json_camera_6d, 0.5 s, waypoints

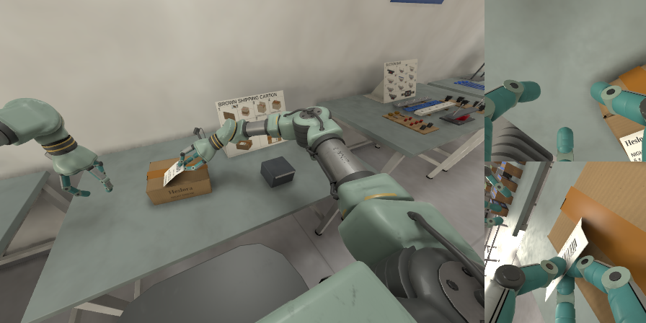R -235 14 636, -83 53 16, 48 55 69, 0, tips 0 -7 146, 5 3 145, -5 3 145. L -469 81 530, 5 76 64, -25 -62 75, 56, tips 0 36 146, 31 -18 147, -31 -18 147. Base. Head -23 42. Camera 596, 0 -74 -67
{"right": {"position": [-0.235, 0.014, 0.636], "rotation": [-0.276, -0.647, 0.711, 0.479, 0.548, 0.686], "gripper": 0.000, "thumb": [0.000, -0.007, 0.146], "index": [0.005, 0.003, 0.145], "middle": [-0.005, 0.003, 0.145]}, "left": {"position": [-0.469, 0.081, 0.530], "rotation": [-0.968, 0.193, -0.159, -0.246, -0.616, 0.748], "gripper": 0.056, "thumb": [0.000, 0.036, 0.146], "index": [0.031, -0.018, 0.147], "middle": [-0.031, -0.018, 0.147]}, "base": [0.000, 0.000, 0.000], "head": [-0.408, 0.733]}

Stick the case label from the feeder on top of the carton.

{"right": {"position": [-0.215, 0.040, 0.667], "rotation": [-0.275, -0.648, 0.710, 0.479, 0.548, 0.686], "gripper": 0.029, "thumb": [0.000, 0.016, 0.131], "index": [-0.022, -0.013, 0.120], "middle": [0.022, -0.013, 0.120]}, "left": {"position": [-0.469, 0.081, 0.529], "rotation": [-0.968, 0.193, -0.160, -0.246, -0.616, 0.748], "gripper": 0.056, "thumb": [0.000, 0.035, 0.146], "index": [0.031, -0.018, 0.147], "middle": [-0.031, -0.018, 0.147]}, "base": [0.000, 0.000, 0.000], "head": [-0.408, 0.733]}
